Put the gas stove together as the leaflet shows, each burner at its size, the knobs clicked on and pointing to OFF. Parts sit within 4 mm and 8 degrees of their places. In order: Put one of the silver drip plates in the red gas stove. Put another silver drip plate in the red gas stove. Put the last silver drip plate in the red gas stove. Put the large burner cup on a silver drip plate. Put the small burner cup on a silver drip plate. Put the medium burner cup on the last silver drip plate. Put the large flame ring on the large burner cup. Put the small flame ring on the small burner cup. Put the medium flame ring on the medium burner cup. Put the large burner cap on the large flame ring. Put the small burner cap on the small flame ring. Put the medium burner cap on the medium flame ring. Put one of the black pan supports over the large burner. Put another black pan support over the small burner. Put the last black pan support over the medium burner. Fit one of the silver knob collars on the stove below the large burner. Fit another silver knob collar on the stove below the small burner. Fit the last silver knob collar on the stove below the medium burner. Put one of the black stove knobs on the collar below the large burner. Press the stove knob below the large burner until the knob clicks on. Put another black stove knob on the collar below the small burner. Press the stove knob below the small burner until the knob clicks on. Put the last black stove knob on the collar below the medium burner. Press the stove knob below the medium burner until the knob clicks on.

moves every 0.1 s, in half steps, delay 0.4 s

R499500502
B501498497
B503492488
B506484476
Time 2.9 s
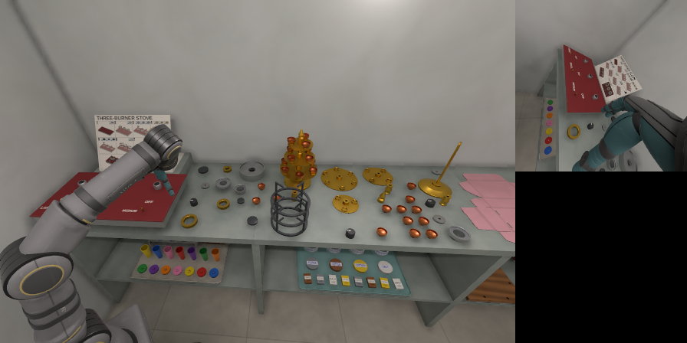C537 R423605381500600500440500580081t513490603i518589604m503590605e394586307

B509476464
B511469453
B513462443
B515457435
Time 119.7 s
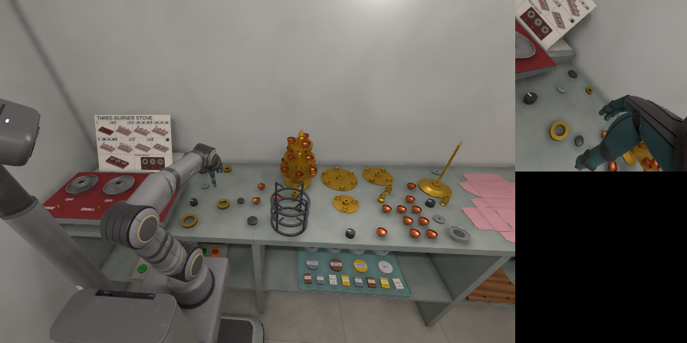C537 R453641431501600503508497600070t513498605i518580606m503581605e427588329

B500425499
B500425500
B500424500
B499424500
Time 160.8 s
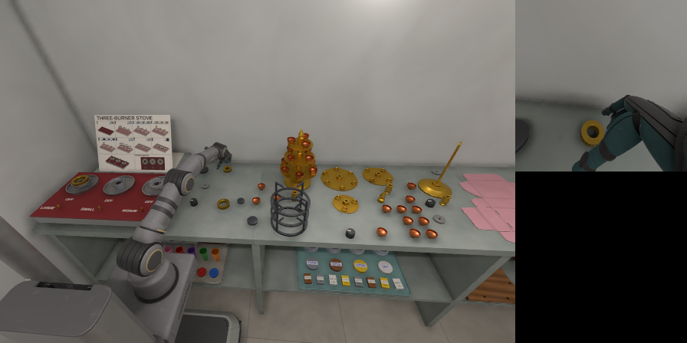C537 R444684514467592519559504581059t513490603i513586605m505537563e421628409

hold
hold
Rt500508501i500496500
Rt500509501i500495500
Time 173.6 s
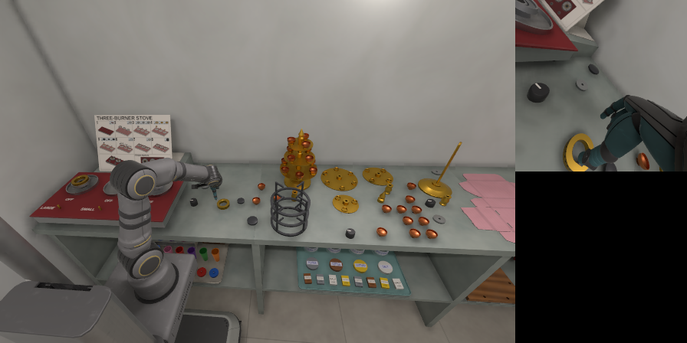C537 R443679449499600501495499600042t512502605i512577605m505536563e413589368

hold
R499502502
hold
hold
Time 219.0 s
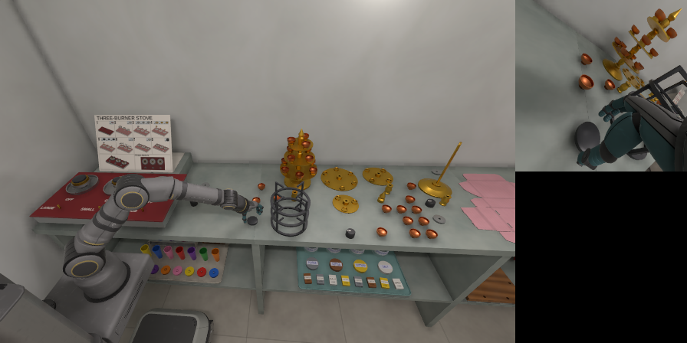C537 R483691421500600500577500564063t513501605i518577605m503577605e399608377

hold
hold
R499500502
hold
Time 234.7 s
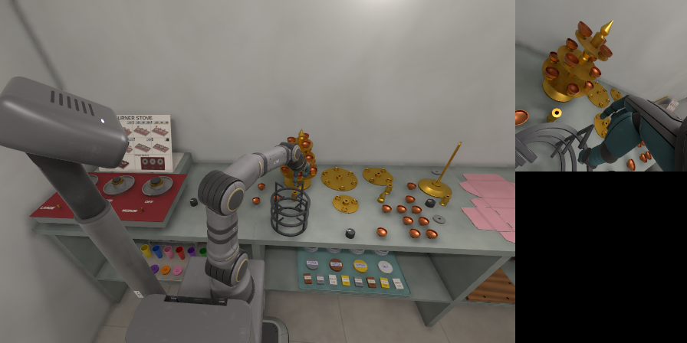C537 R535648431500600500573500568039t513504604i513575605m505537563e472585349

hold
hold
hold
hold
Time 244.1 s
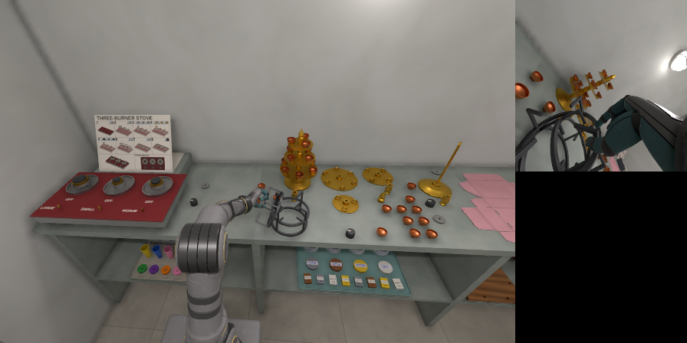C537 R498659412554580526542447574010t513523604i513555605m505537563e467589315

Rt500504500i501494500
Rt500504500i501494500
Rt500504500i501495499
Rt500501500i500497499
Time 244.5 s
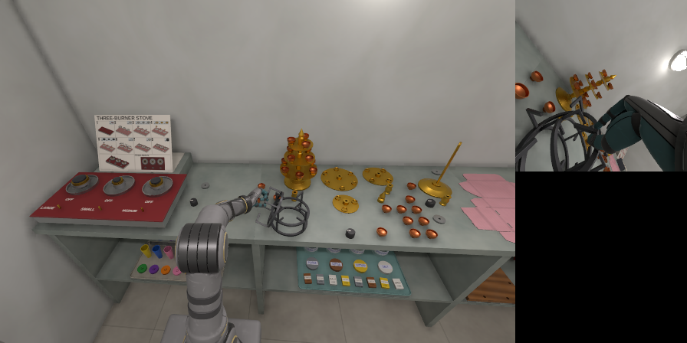C537 R498659412554580526542447574004t513527604i513549606m505537563e467589315

Rt501511496i502487495m500500498
Rt502522490i504478489m500500497
Rt504528485i506472483
Rt503527486m500500497
Ri506472483m500500497
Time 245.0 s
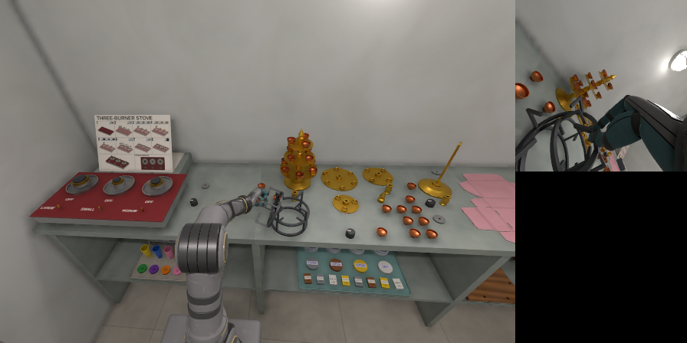C537 R498659412554580526542447574000t513530605i514545606m505537563e467589315

Ri506472484
Rm500500497
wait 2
R502500501497498500500m500500498
R502498504494498501500
R505496506490496503500
R505494509489496504500m500501498
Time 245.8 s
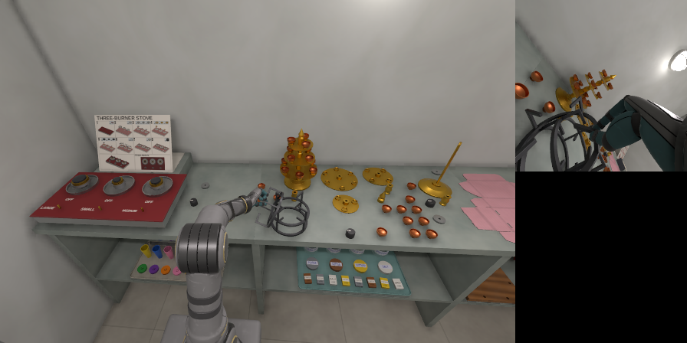C537 R498659412554580526542447574000t513532604i514544606m505537556e467589315

R507494510485494506500
R507492513482494507500
R506490515481492505500
R508488516481492505500
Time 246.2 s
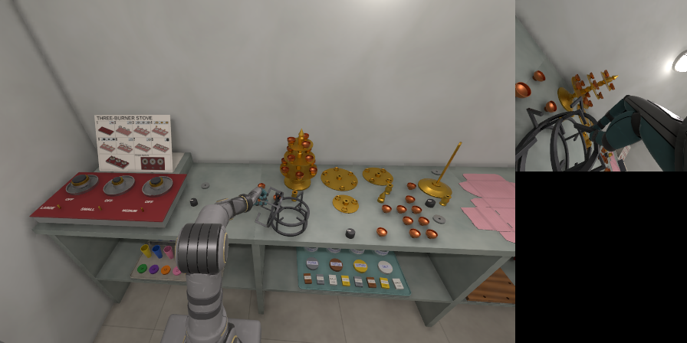C537 R498659413553581524541450576000t513532604i514544606m505537554e467589315

R508488516480490507500
R508488516480490507500
R507488518478490506500
R507488518478492506500
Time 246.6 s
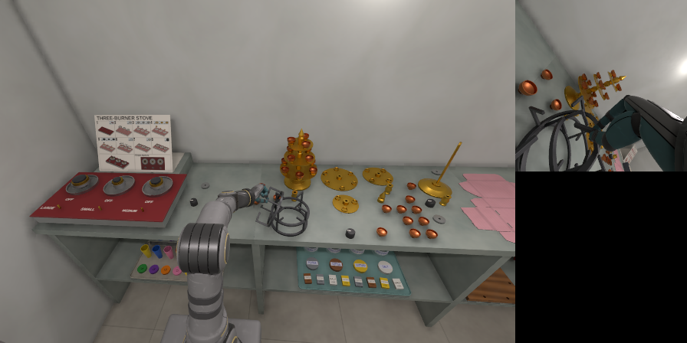C537 R499658415550585517540460583000t513531604i514544605m505538553e467589315

R508490516478492506500
R508490516480492507500
R508490516480492507500
R506490515481492505500
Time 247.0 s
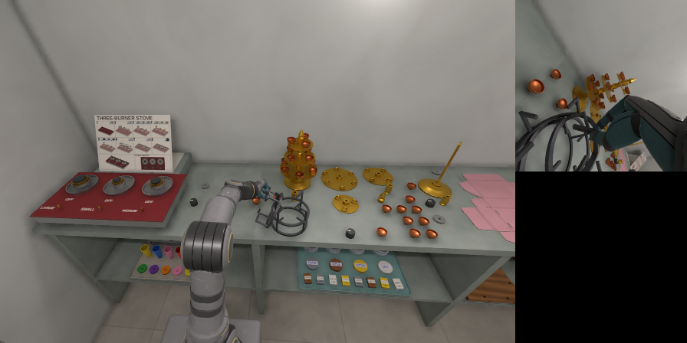C537 R500656417546589508536473589000t513532604i514543605m505538553e469590316

R503492515484492505500
R505494514484494505500
R504494511486494505500
R504496508489496504500
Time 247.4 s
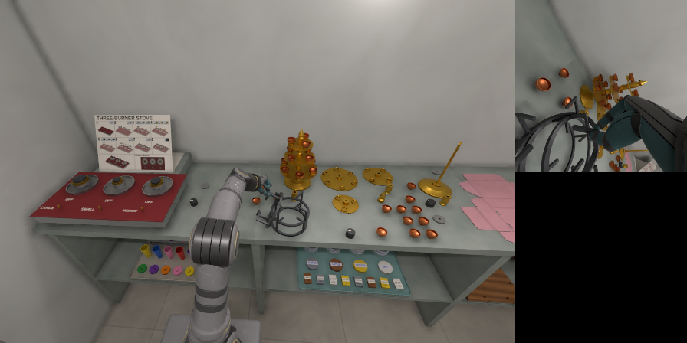C537 R501654420542591498533487594000t512532604i514544606m505538553e471591320

R502496504493496502500
R502498504
R500498503497500500500t505527486
hold
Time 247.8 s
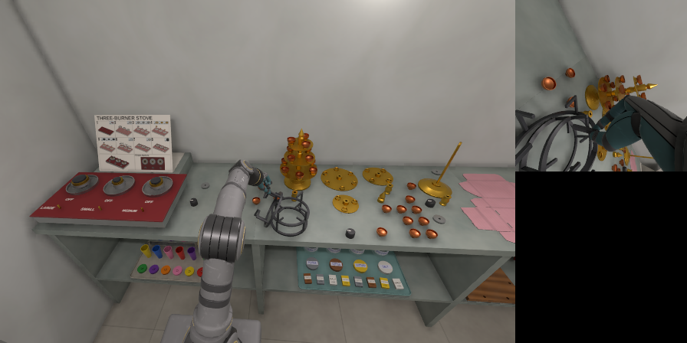C537 R502654422539592491529497596000t512532604i514544606m505538553e474594323

R500498500
hold
hold
R502492501
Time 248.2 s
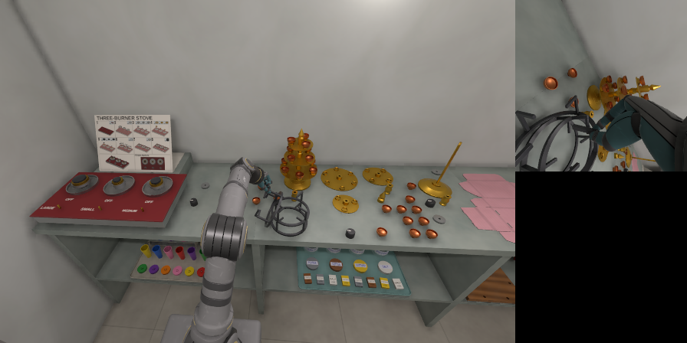C537 R502654423539592489528499596000t512532604i514544606m505538553e475595325

R501488506
R501482508
R500480510
R497478510
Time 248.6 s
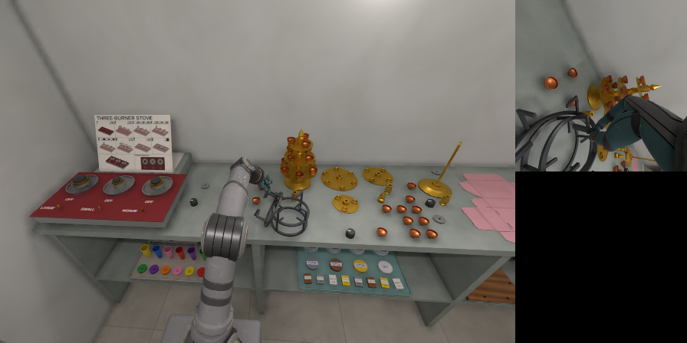C537 R502654423539592489528500596000t513532604i514544606m505538553e475595325

R493482510
R487484507
R482488507
R477486507
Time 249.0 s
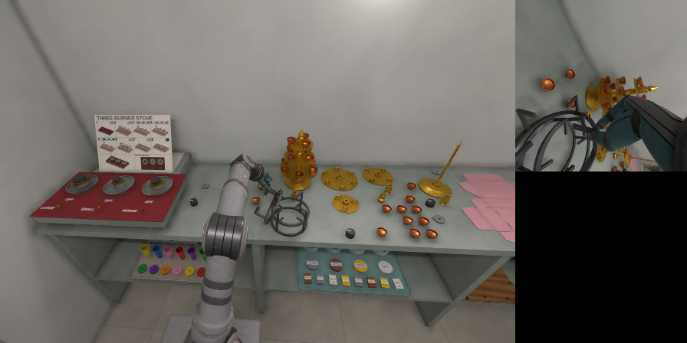C537 R502650425539592489529500596000t513532604i514544606m505538553e475596326

R474486508
R468484508
R465482509
R461486511
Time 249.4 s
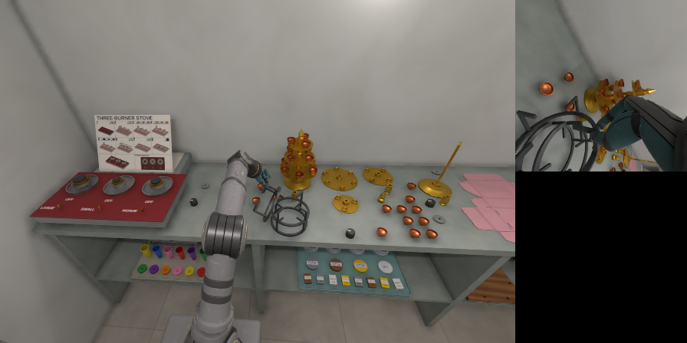C537 R500648426539592489529500596000t513532604i514544606m505538553e475596327

R457492510
R451496511
R447498510
R443498512
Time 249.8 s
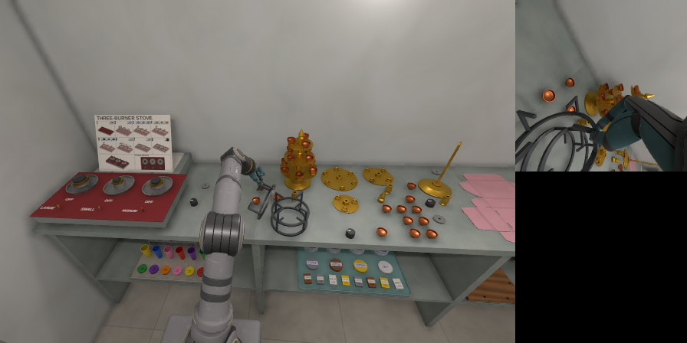C537 R494646427539592489529500596000t513532604i514544606m505538553e473596328

R439500511
R434504510
R431506510
R430506509
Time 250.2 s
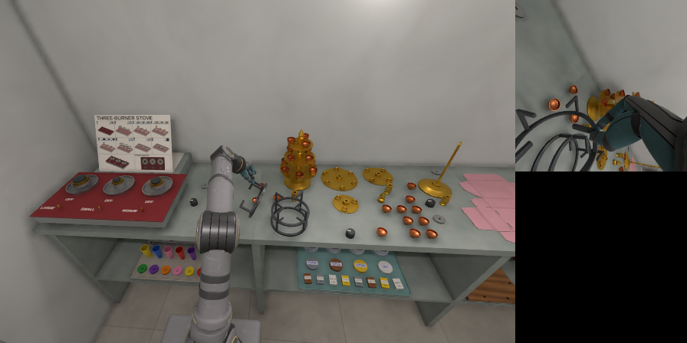C537 R484645429539592489529500596000t513532604i514544606m505538553e470598331

R430506509
R431508507e480516520
R431508507e480518520
R434508507
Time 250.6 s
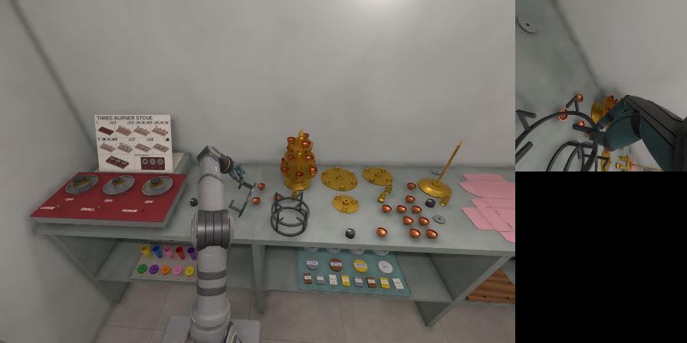C537 R473646431539592489529499596000t513532604i514544606m505538553e467599333

R435510508
R438508508
R443508509
R448506508
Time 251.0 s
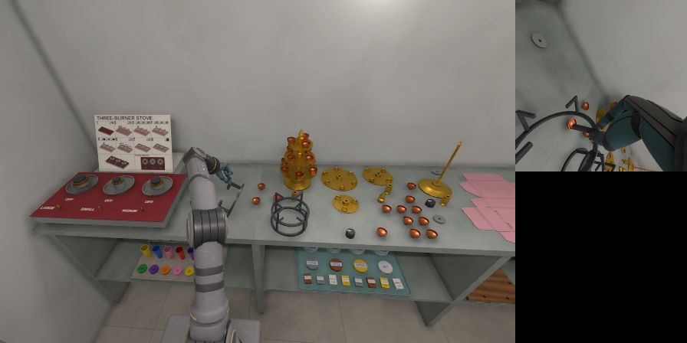C537 R459648433539592489529499596000t513532604i514544606m505538553e461603338

R453506509
R458506508
R464506508
R470504507
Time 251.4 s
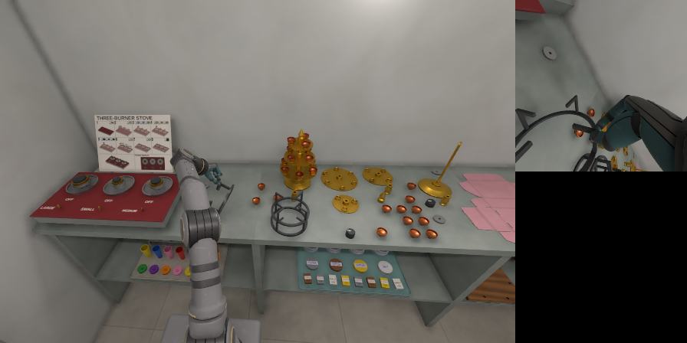C537 R449650434539592489529499596000t513532604i514544606m505538553e457606341

R474502505
R479502504
R485502503
R490500503
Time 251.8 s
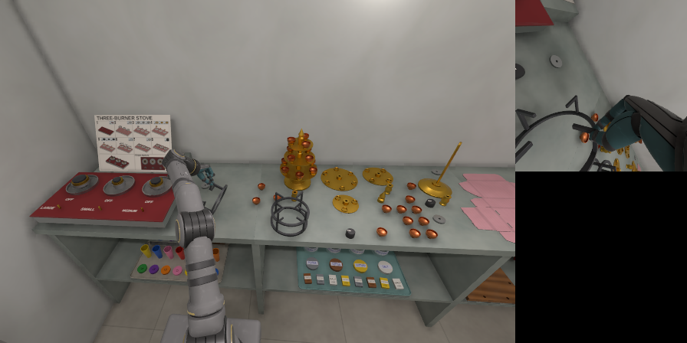C537 R441652436539592489528500596000t513532604i514544606m505538553e451612344

R493498502
hold
R500498500
hold
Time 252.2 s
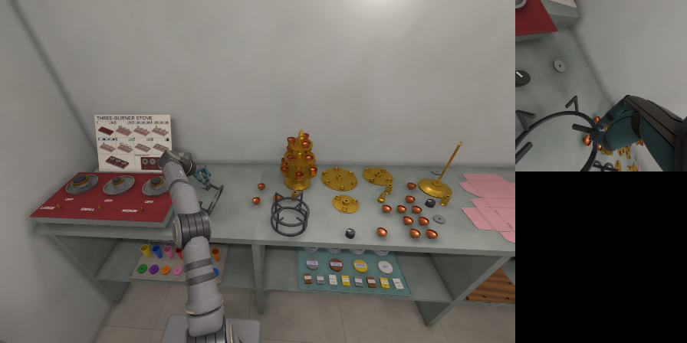C537 R438652437539592489529499596000t513532604i514544606m505538553e449614345

hold
hold
R501502498
R501506498
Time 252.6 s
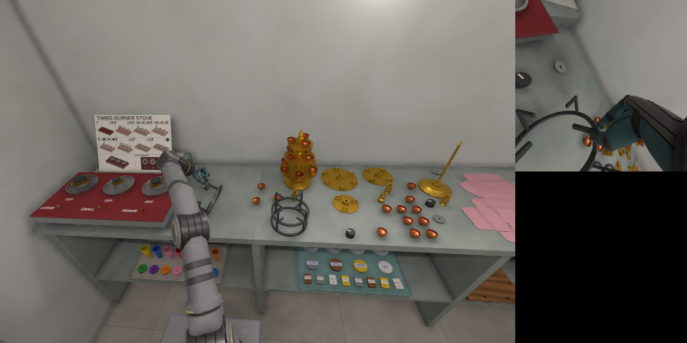C537 R437653437539592489528500596000t513532604i514544606m505538553e448615346

R501508498
R503508500
R503508500
R503506500
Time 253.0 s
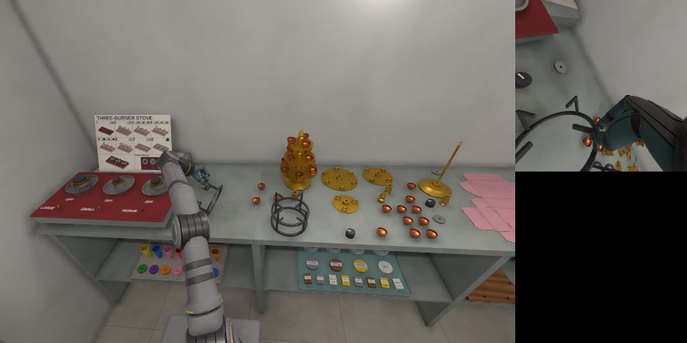C537 R437653437539592489528499596000t513532604i514544606m505538553e448615346

R510502497500500503500
R519500495501500506500
R530500490503500510500
R538502486503500512500t505527486
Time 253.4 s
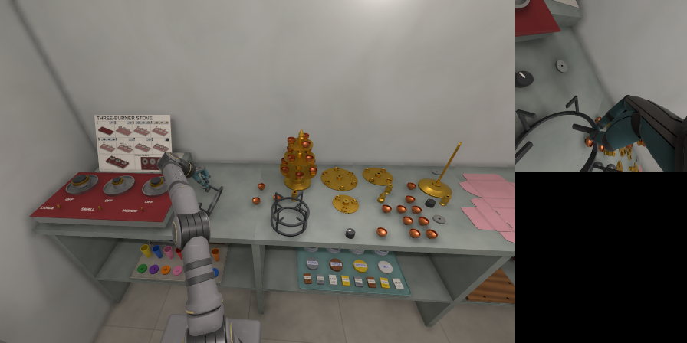C537 R437655437539592489529499596000t513532604i514544606m505538553e449615346

R545504484505500514500
R549508485503500515500
R552512485505500516500
R553518483504500518500
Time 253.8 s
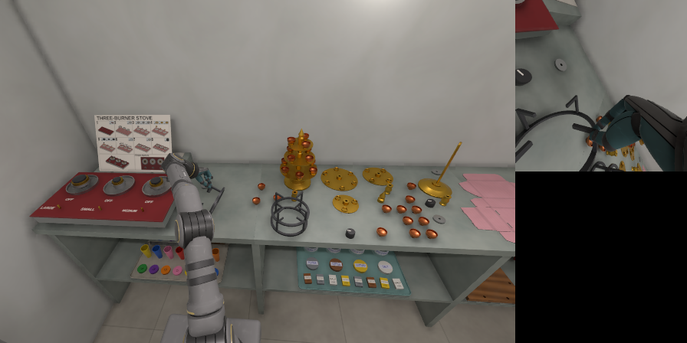C537 R440656436535593490528500596000t513532604i514544606m505538553e452612345

R552522482505500519500e546470467
R552526482504500518500
R551530483504500518500
R551530486507500518500
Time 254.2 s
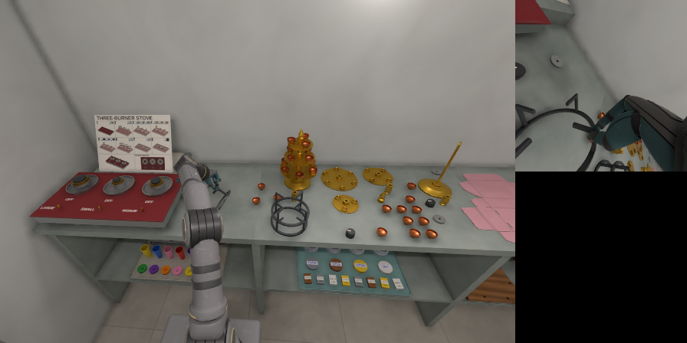C537 R448658434526596493529499596000t513532604i514544606m505538553e459604339

R548534487507500518500
R545538487507500518500
R543540487505500516500
R540540488505500516500
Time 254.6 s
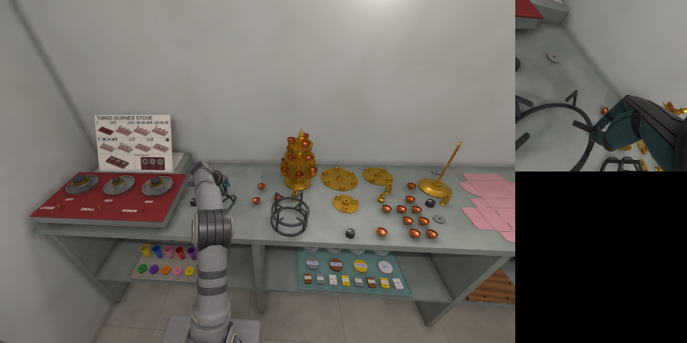C537 R457663431515599496528500596000t513532604i514544606m505538553e467600334

R534538488503500515500
R530536490503500515500
R526534492503500515500
R522534494503500512500
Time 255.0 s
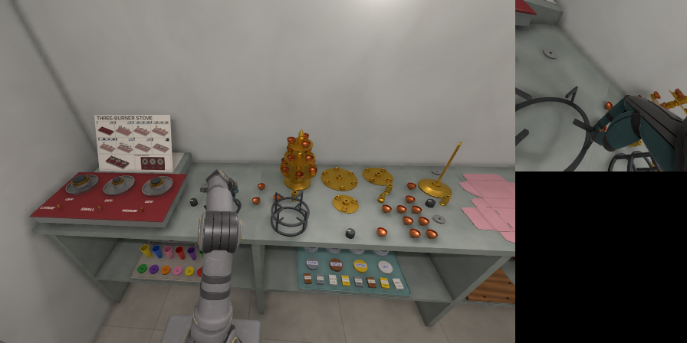C537 R465670428504600500528499596000t513532604i514544606m505538553e471597330

R519530495503500510500
R516528495503500510500
R512522497
R510518497502500507500
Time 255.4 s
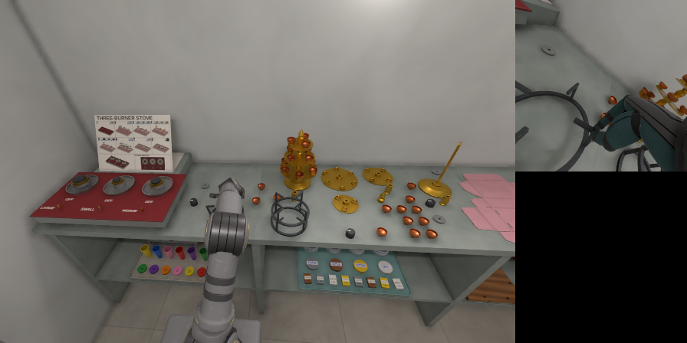C537 R470676427495600502528500596000t513532604i514544606m505538553e476597329

R507514498
R506510499502500504500
R504508498500500503500
hold
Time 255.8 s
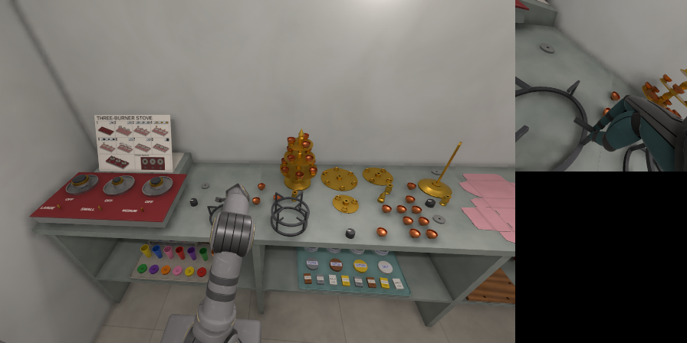C537 R472681426489599504528499596000t512532604i514544606m505538553e478598329

Rt506527486
hold
hold
hold
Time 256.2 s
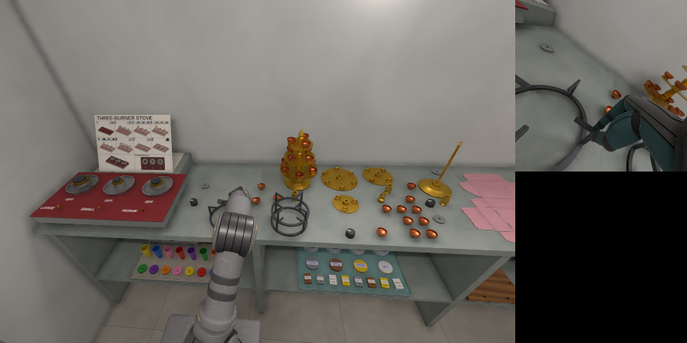C537 R473683426487599505528499596000t512532604i514544606m505538553e479599330

hold
hold
R499500502
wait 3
Rt505521491i504478489
Rt502507498i502492497
Rt500499500i500501500
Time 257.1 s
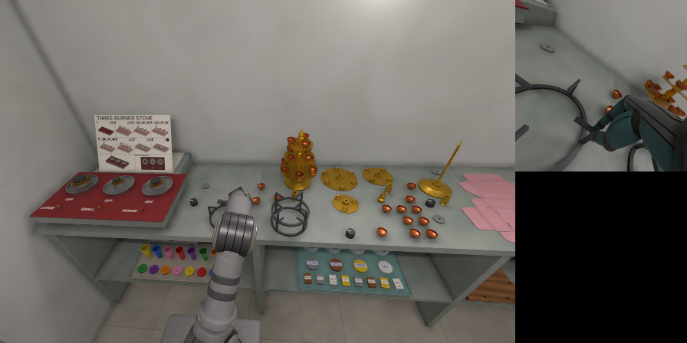C537 R473684426487599505528499596000t513531604i514544606m505538553e480599330

Rt500499500i499501500
Rt500499500i499502500
Rt500498500i499502500
Rt500495499i499507499m500500501
Rt500489500i499513499m500501503
Rt500485500i499517499m500500504
Rt500482500i499518500m500499506
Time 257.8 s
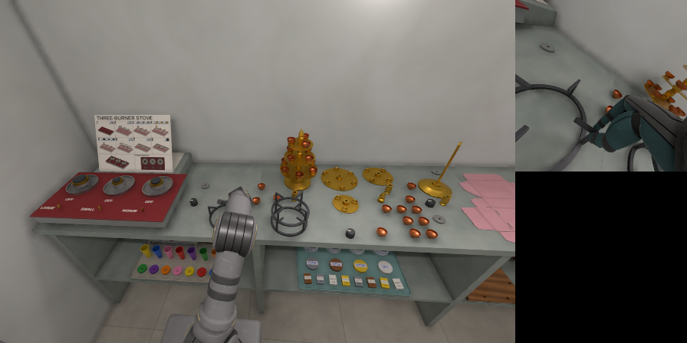C537 R473684426487599504528499596001t513529604i514546606m505538553e480599330

Rt500481500i500518500m500499504
Rt500487500m500499504
Rt500494500m500499504
hold
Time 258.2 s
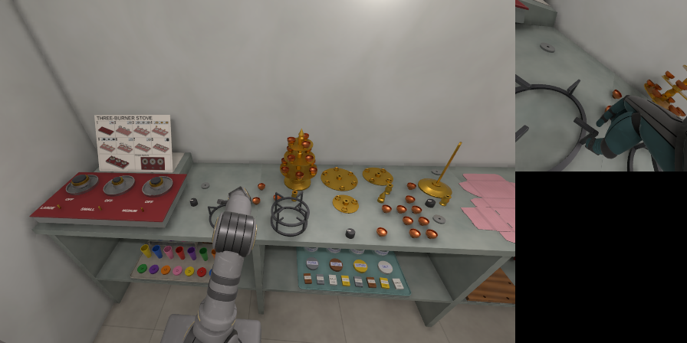C537 R473684426487599504528499596018t512518604i513560605m506538556e480599330

hold
hold
hold
hold
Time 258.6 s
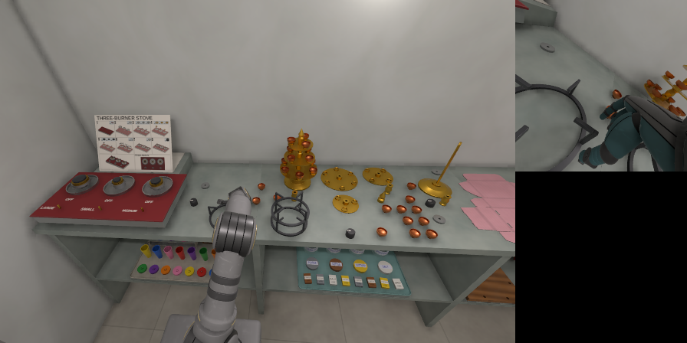C537 R473684426487599504528499596039t512503604i513574605m505537561e480599330

R501498498
R501488498
R499476502
R490462513498498499500
R479456524498494496500
R459462547497490490500
R442476566497486485500
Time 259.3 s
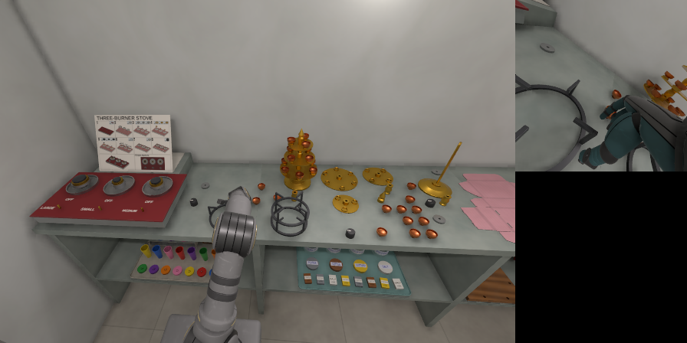C537 R473682426487599504528499596039t512504604i513575605m505536563e480599330

R434490573495486484500e476548564
R438500568497488485500e474552563
R453506552499492489500
R466510537
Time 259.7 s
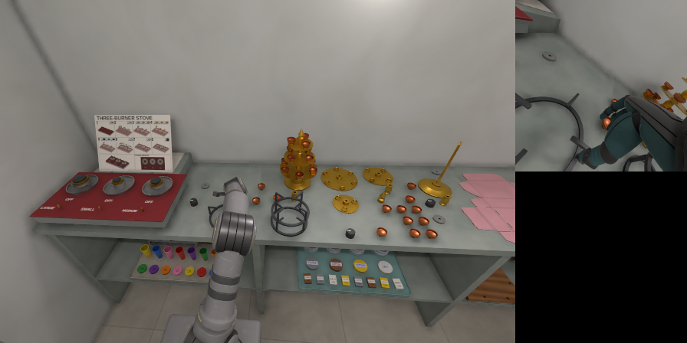C537 R466675433492600502523500597039t512504604i513575605m505536563e478601333

R483510519
R493508510
hold
R500502500
